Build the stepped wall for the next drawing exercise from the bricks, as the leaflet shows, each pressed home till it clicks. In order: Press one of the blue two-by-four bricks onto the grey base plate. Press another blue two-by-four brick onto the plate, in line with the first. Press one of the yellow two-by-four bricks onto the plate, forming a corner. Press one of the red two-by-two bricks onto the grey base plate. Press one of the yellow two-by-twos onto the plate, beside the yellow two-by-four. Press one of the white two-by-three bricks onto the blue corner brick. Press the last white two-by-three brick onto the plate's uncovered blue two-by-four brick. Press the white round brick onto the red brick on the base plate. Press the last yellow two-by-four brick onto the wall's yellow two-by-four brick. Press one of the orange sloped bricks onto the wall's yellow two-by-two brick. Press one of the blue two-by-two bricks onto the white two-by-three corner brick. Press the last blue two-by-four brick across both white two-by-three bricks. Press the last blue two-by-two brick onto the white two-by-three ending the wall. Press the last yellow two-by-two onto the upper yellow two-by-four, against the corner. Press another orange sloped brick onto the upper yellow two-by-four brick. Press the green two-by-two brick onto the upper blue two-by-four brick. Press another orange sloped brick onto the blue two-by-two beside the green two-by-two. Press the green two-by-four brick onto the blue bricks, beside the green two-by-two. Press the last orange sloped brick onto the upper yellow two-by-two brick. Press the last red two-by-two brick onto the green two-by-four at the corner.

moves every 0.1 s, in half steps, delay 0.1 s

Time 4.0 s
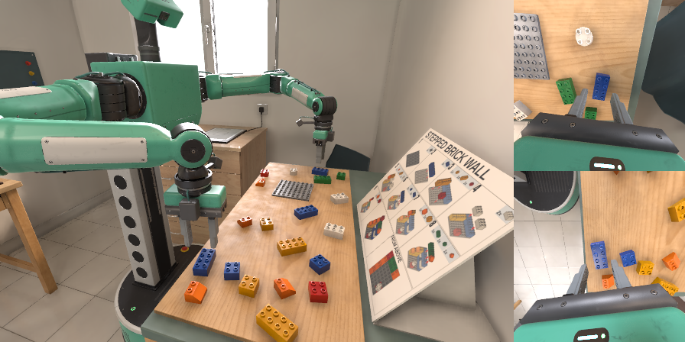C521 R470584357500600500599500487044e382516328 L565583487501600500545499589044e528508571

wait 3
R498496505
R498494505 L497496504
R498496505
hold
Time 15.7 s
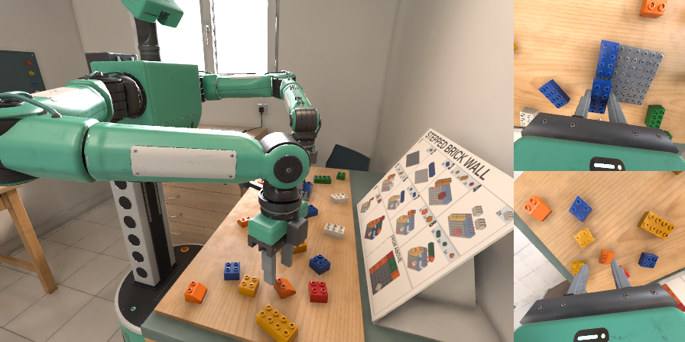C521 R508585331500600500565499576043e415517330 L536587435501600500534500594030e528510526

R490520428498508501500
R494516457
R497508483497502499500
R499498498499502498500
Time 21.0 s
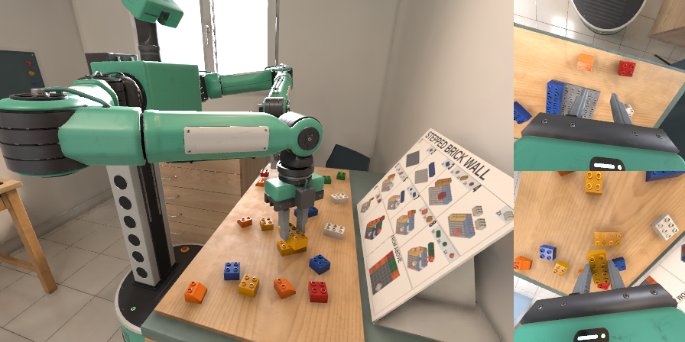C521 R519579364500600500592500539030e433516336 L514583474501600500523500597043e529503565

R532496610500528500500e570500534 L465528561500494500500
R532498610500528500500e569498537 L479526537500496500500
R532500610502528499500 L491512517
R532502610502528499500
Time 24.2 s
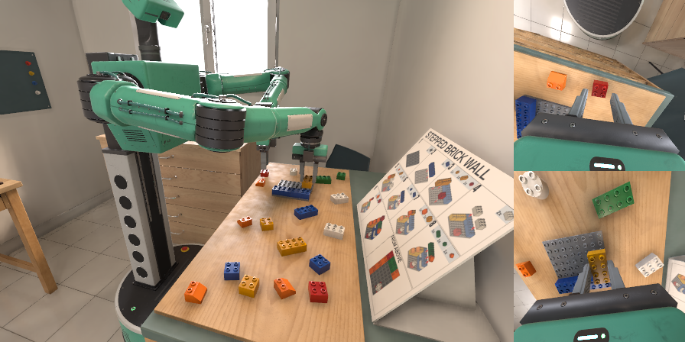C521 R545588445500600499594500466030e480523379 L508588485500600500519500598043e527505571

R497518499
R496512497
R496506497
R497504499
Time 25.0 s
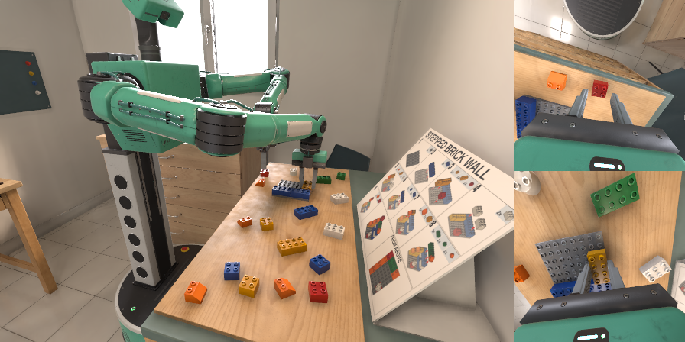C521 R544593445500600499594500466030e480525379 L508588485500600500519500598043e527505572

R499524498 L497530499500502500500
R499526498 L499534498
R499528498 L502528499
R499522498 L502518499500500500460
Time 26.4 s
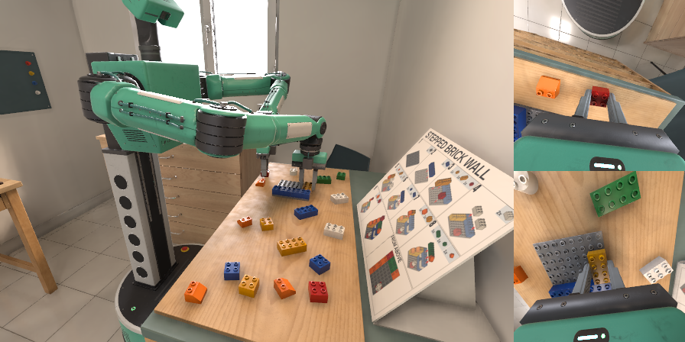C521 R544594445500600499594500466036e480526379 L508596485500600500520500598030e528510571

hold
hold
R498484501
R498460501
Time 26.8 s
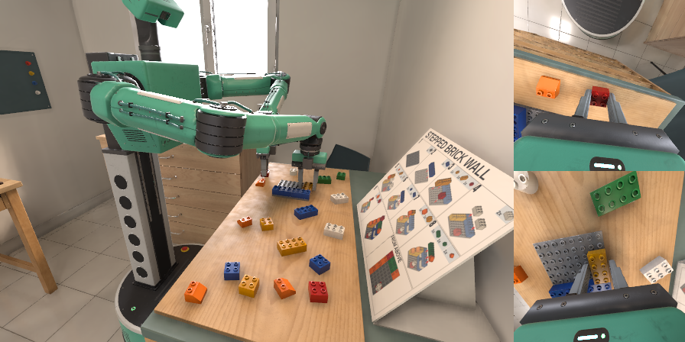C521 R544593445500600499594500466037e480525379 L508596485500600500520500598030e528510571

R490448483500500500506
R476456454
R462470425 L502492492
R456480410 L513480474500504500500
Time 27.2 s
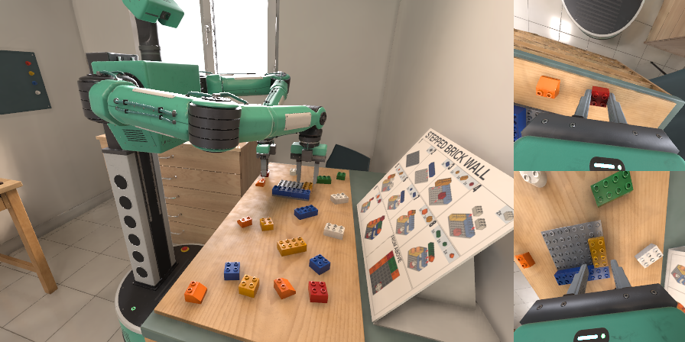C521 R541585439500600499594500466043e477521375 L508596485500600500520500598030e528510571

R453486403 L526470453500510500500
R452490401 L540468436500512500500
R451492399 L546474426500512500500e510486435
R452494401 L548482423500512500500
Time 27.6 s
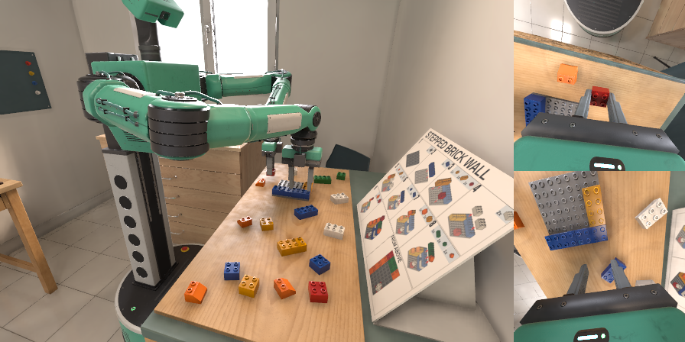C521 R532583419500600500594500466043e465520358 L515590475500600500526500597030e529508564

R451496404e426490438 L544492432499512498500
R451496404 L534502446499510498500
R452498406 L521510468499506498500
R453498405 L508510486
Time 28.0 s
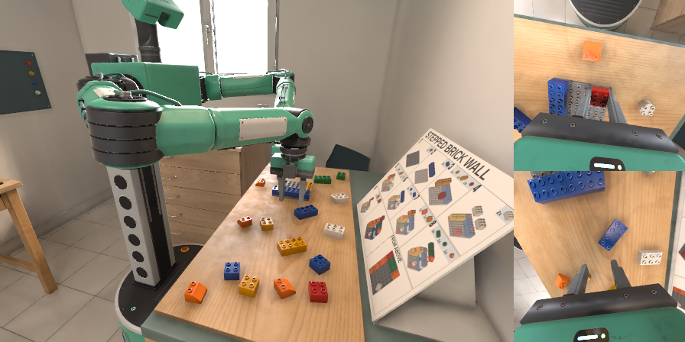C521 R521582396500600500594500466043e445518342 L524590461500600500534500594030e531508550

R453498403
R452498406 L497502504
R452500406
R453504405e424492471
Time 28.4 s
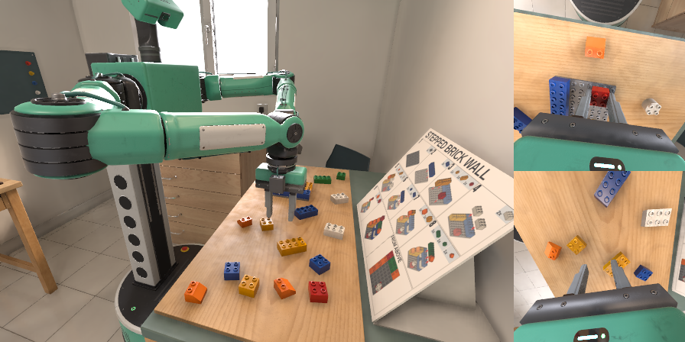C521 R511582375500600500594500466043e428518334 L524591461500600500534500594030e531509550

R453504403
R453504403
R452506406
R452510406
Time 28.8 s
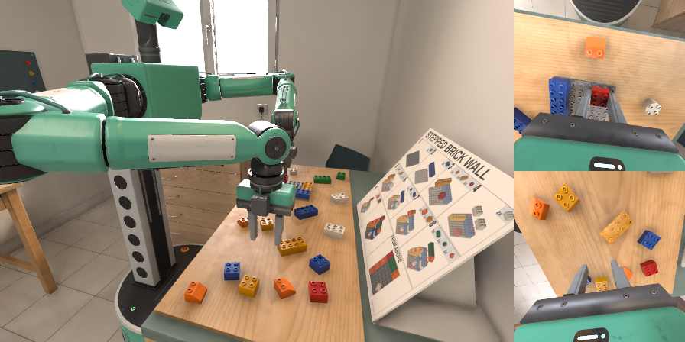C521 R501584354500600500594500466043e412517329 L524591461500600500534500594030e531509550

R459514418
R468520435
R479516462
R489506485
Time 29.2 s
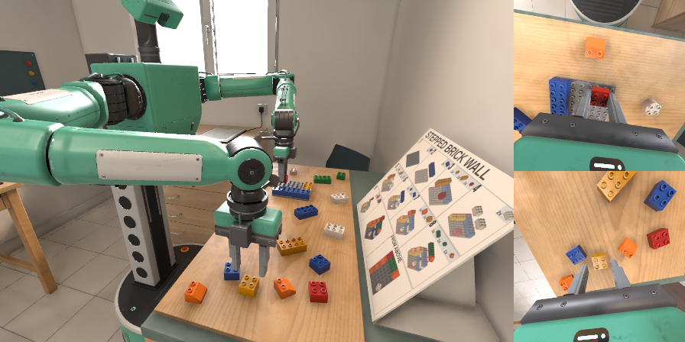C521 R494588340500600500594500466043e403518328 L524591460500600500534500594030e531509550

hold
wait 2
R499498503
R500498504
R501498506 L497498504
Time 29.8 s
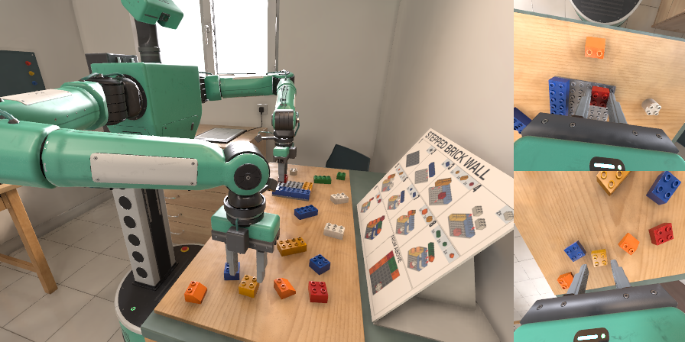C521 R494588340500600500594500466043e403518328 L524591461500600500534500594030e531509550

hold
L500498504
hold
hold
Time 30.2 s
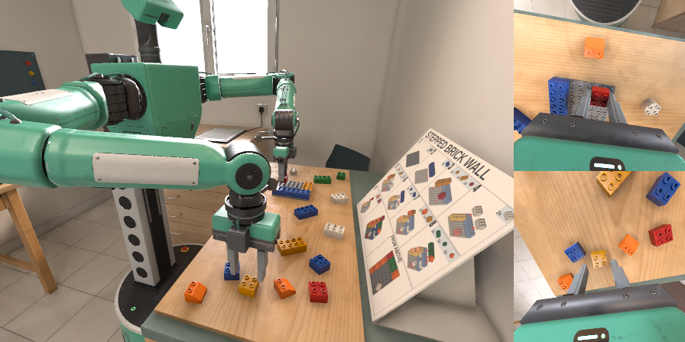C521 R494588340500600500594500466043e403518328 L524591461500600500534500594030e531509550

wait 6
L498504501
L497508502
R499498503 L497508502
L499506503
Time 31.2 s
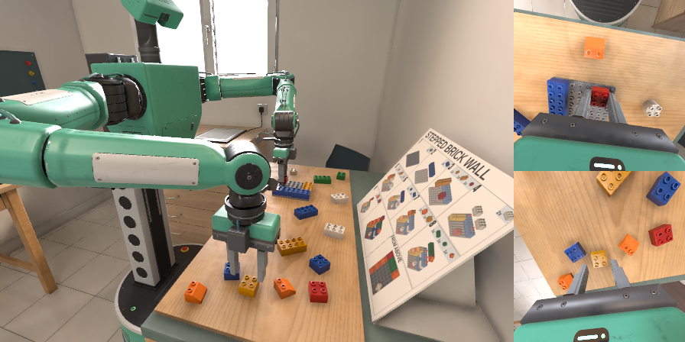C521 R494588340500600500594500466043e403518328 L524592461500600500534500594030e531510550

L499506503
R499498503 L499506503
R499508503 L498510501
R501518502 L498516501
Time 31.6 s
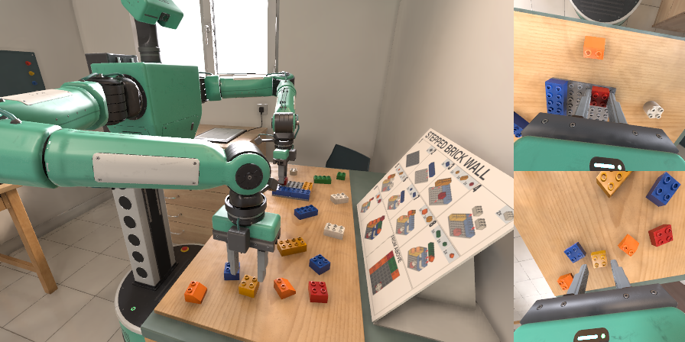C521 R494588340500600500594500466043e403518328 L524594461501600500534500594030e531511550

R501530502 L499518503
R501534502 L499518503
R501528502
R501516502500500500460 L499516503
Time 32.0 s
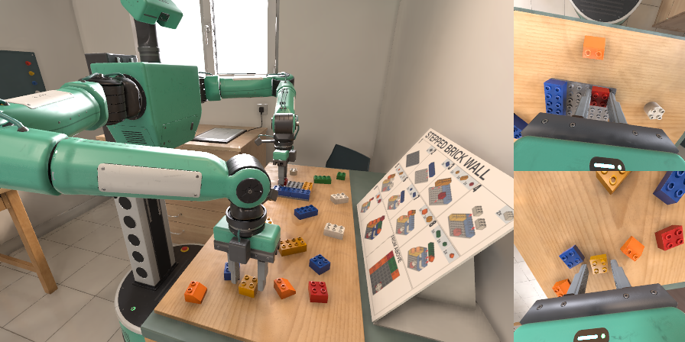C521 R494595340500600500594500466043e405520328 L524594461501600500534500594030e531512550

R501506502500500500460 L499510503
R501500502500500500464 L499502503
hold
hold
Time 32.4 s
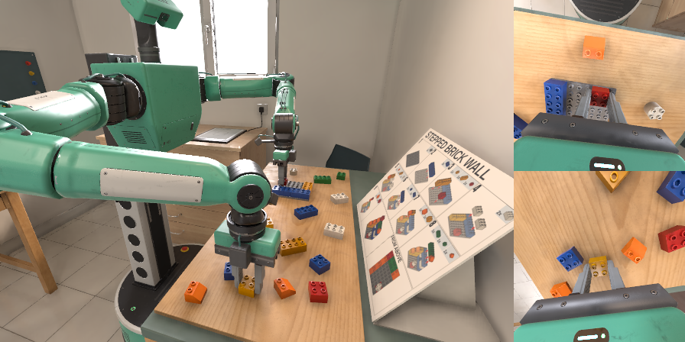C521 R495596340499600500594501466030e405521328 L524594461501600500534500594030e531512550

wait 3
L497502502500500500510
L497502502500500500507
hold
L499498503
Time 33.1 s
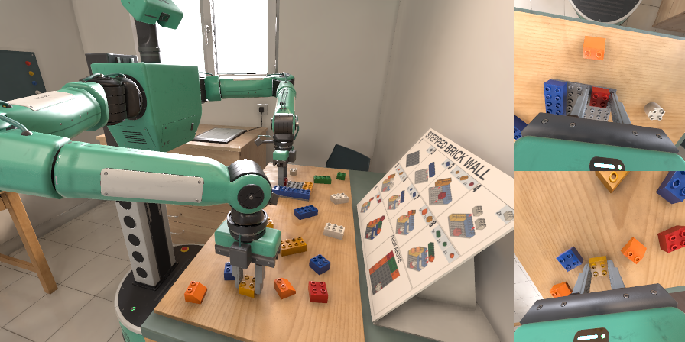C521 R495596340499600500594501466030e405521328 L524595461501600500534500594037e531512550

R498480501 L499482503
R498444501 L499456503
R506428519 L510440510500496500506e498466513
R517444550 L533440525500490500500
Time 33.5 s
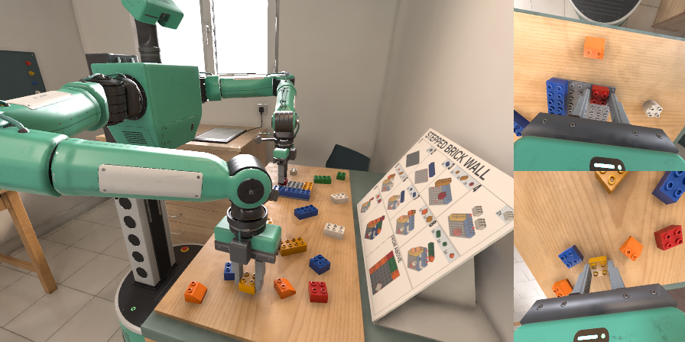C521 R495589340500600500594500466030e404519328 L524589461500600500534500594037e530508551

R532466578 L559452540500482500500
R543480593 L578468550498480501500
R547486600e572500515 L587478557500478500500
R545488601e573494516 L588484559500478500500
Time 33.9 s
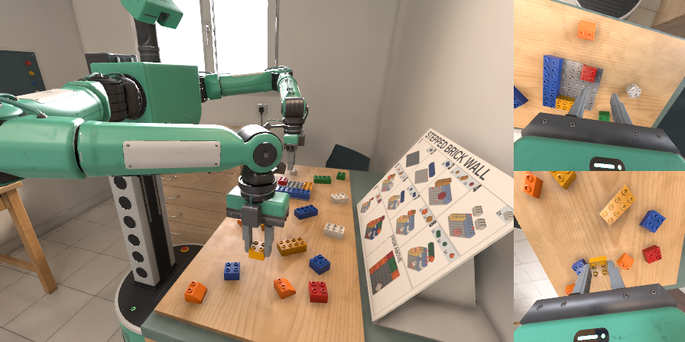C521 R501583353499600500594500466030e412518329 L535581468500600500524500597043e530505559

R543490602 L587488557500478500500e493496533
R542492600 L588494559500478500500
R543492602 L590494558499478498500
R542498600 L588502559500478500500
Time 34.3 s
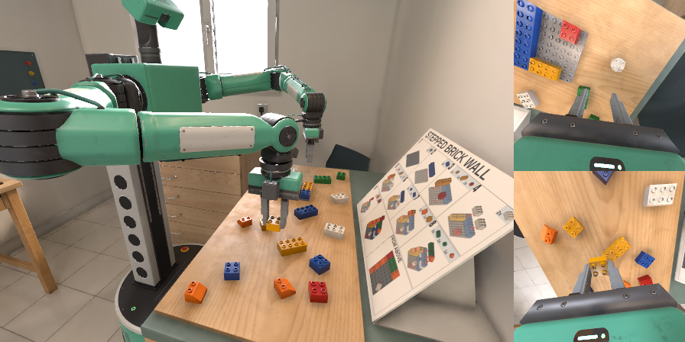C521 R512581377499600500594501466030e432517335 L556579481500600500506500600043e528505569

R544496599 L590502558500480500500
R545496601 L590504558502478499500
R545498601 L590508558501478497500e503510496
R544498599 L587512557499478498500e504510491
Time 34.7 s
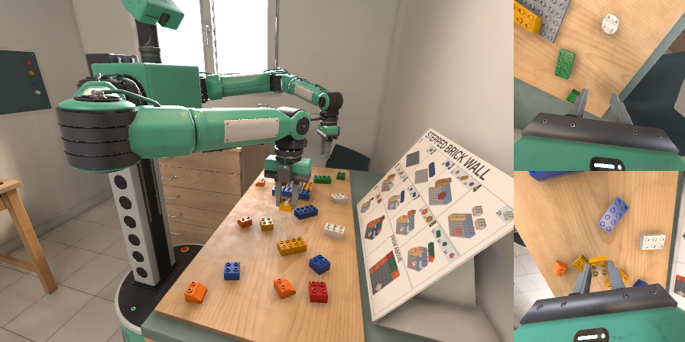C521 R521581397499600500594501466030e449518345 L575580493500600500490500600043e527507571

R544498599501498497500 L576518549499480498500
R542500600 L555524538502484499500
R542502600 L533520523502490499500
R543502597 L514508508
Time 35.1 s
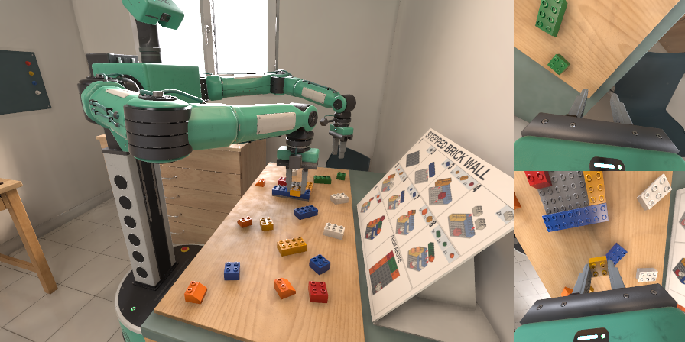C521 R531582418500600500594500467030e464519357 L589584502500600500477499597043e528510570

R544502599 L501500502
R541504598
R541506598
R543510597
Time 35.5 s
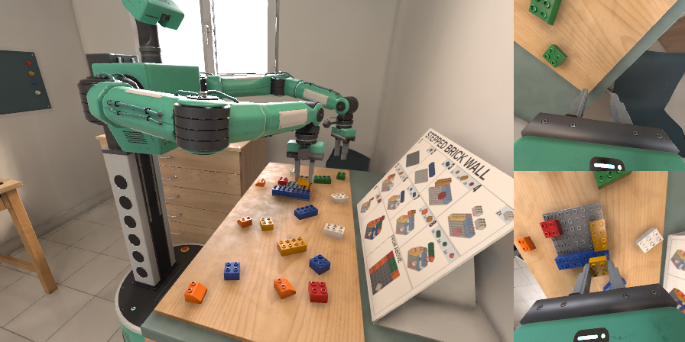C521 R539582436500600500594500467030e474520370 L590585503500600500476500597043e528510570

R539514586
R528518567500500500500
R515518540
R504512516
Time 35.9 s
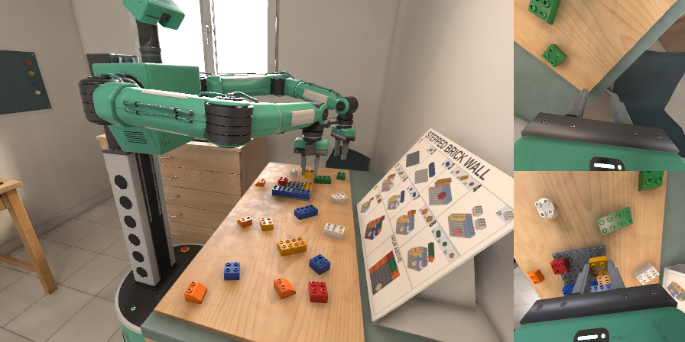C521 R548586455499600499594500467030e485523389 L591585503500600500476500597043e528510570

R498506501
hold
hold
hold
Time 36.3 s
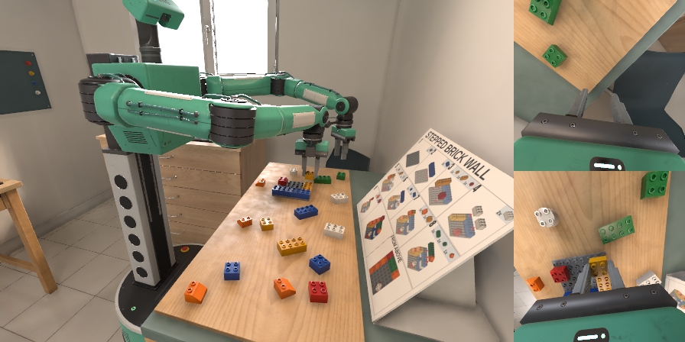C521 R548588456500600499594500467030e485524389 L590585503500600500476500597043e528510570

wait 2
R498498497
R497498495 L496498497
R495498496
hold
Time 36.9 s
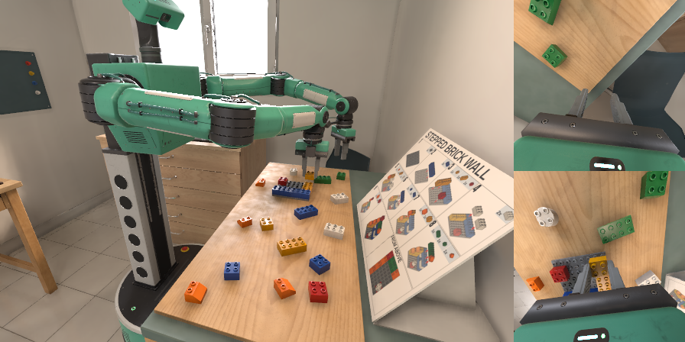C521 R548588456500600499594500467030e485524389 L590585503500600500476500597043e528510570

L496496497
hold
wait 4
R498502497
R498506497502502499500
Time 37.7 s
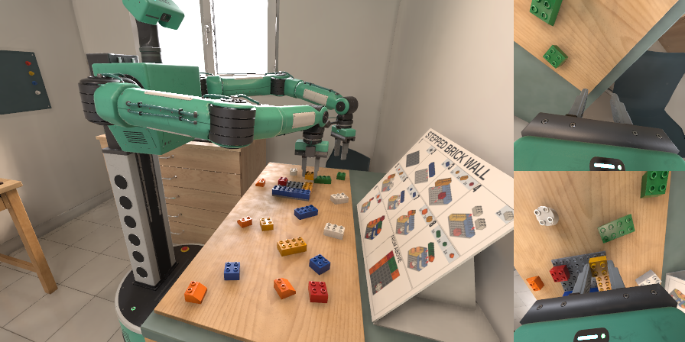C521 R548588456500600499594500467030e485524389 L590585502500600500476500597043e528510570

R498516497
R499522498
R496520497
R496512497
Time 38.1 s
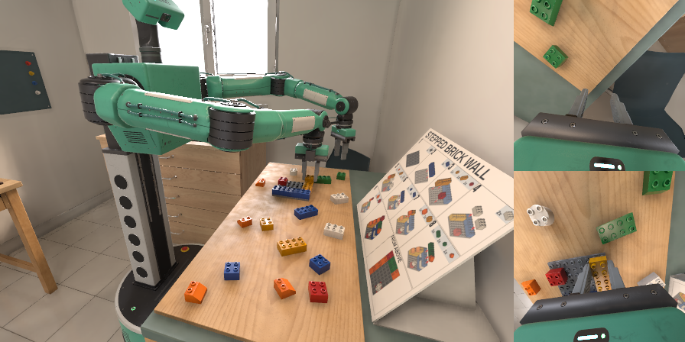C521 R548592455500600500594500466030e484526388 L590585502500600500476500597043e528510570

R496506497
R496504497
R497504499
R497506499
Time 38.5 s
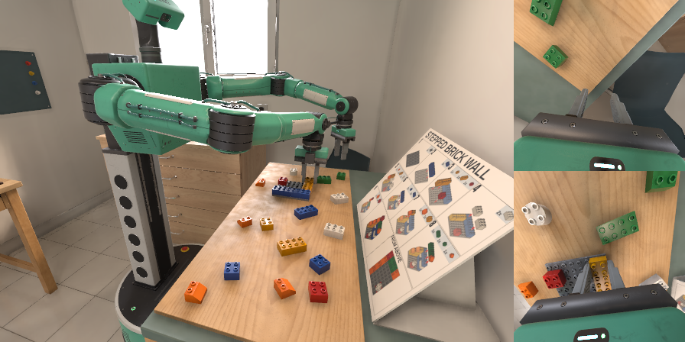C521 R548594455500600500594500466030e484527388 L590585502500600500476500597043e528510570

R497510499
R497516499
R497518499
R497518499
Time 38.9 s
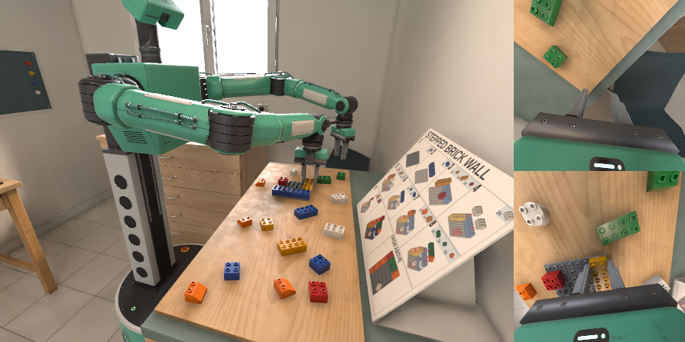C521 R548595455500600500594500466030e484527389 L590585502500600500476500597043e528510570

hold
hold
R497508499
R497502499
R497500499
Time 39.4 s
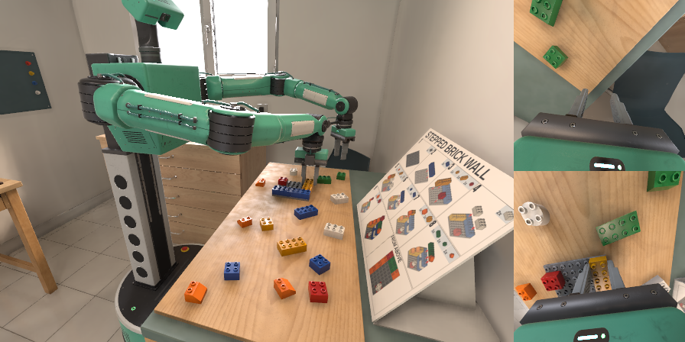C521 R548595455500600500594500466030e484527389 L590585502500600500476500597043e528510569

hold
hold
R497500499500500500510
R497500499500500500507
